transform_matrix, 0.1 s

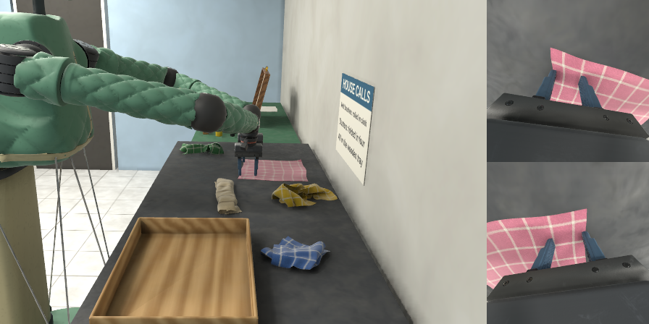R 741 252 863, 0 0 -100, -100 -1 0, 53. L 751 438 864, 0 0 -100, 100 0 0, 44. Base. Camera 720 -1458 1431, 0 96 -29, 100 1 2
right matrix: 0.007 -1.000 -0.003 0.741 -1.000 -0.007 0.001 0.252 -0.001 0.003 -1.000 0.863; gripper: 0.053
left matrix: -0.004 1.000 -0.001 0.751 1.000 0.004 -0.001 0.438 -0.001 -0.001 -1.000 0.864; gripper: 0.044
base: 0.000 0.000 0.000

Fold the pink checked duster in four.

right matrix: 0.007 -1.000 -0.004 0.744 -1.000 -0.007 0.000 0.252 0.000 0.004 -1.000 0.861; gripper: 0.043
left matrix: -0.004 1.000 -0.002 0.753 1.000 0.004 -0.002 0.439 -0.002 -0.002 -1.000 0.861; gripper: 0.037
